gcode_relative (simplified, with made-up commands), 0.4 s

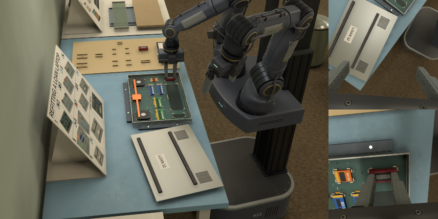R 355 -119 823, 0 0 -100, -99 15 0, 25. L 359 412 1113, 11 -26 -96, -92 -39 0, 110. Base. Camera 866 1501 1907, -23 -76 -60, -96 28 1

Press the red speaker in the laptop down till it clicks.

T1 G91 G1 X0.3 Y-0.4 Z-7.5 A0.0 B0.0 C0.0 S24.3
